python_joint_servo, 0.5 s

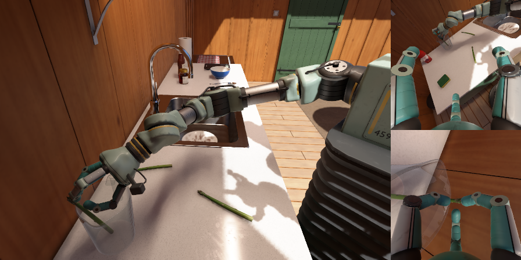R joints 67 48 -59 77 -159 50 -124, 772 -407 162, 90 -7 -42, 34 -49 80, 23, tips 0 -20 132, 17 10 132, -17 10 133. L joints 79 38 -35 135 -118 90 -80, 403 34 363, 36 -80 -47, -88 -46 11, 142, tips 0 82 147, 71 -41 147, -71 -41 147. Torso joints 404. Camera 790 3 540, -55 -65 -52, -76 65 0
right.servo_j([1.167, 0.838, -1.025, 1.338, -2.774, 0.874, -2.165])
right.gripper.move(0.023)
right.move_thumb(0.000, -0.020, 0.132)
right.move_index(0.017, 0.010, 0.132)
right.move_middle(-0.017, 0.010, 0.133)
left.servo_j([1.387, 0.672, -0.608, 2.348, -2.061, 1.577, -1.401])
left.gripper.move(0.142)
left.move_thumb(0.000, 0.082, 0.147)
left.move_index(0.071, -0.041, 0.147)
left.move_middle(-0.071, -0.041, 0.147)
torso.move(0.404)

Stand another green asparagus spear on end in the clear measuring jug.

right.servo_j([1.225, 0.951, -1.036, 1.559, -2.782, 1.047, -2.154])
right.gripper.move(0.034)
right.move_thumb(0.000, -0.024, 0.133)
right.move_index(0.022, 0.013, 0.132)
right.move_middle(-0.021, 0.012, 0.133)
